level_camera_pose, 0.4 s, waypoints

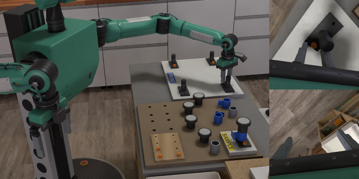R -260 611 830, 0 100 0, 46 0 89, 110. L 434 888 1683, 0 100 0, -83 0 -56, 33. Base. Camera 942, -3 48 88, 100 5 0
R435653457500600500546500589110 L608722671500600500417500444033 B500500500

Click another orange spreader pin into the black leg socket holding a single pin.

L606690666500600500417500444034
